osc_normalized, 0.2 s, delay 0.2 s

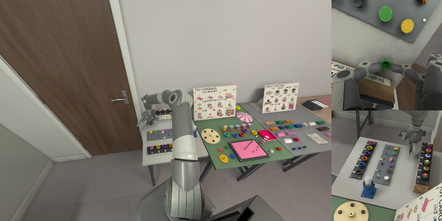R 702 -158 25, 0 0 -100, 7 100 0, 21, tips 0 -26 158, 30 115 165, 0 18 160, -30 117 163. Camera 12 111 826, 63 -41 -66, -54 -84 0

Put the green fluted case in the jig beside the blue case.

[-0.191, -0.072, 0.091, -0.002, -0.001, 0.029, 0.78, 0.000, 0.000, 0.000, 0.000, 0.000, 0.000, 0.000, 0.000, 0.000, 0.000, 0.000, 0.000]
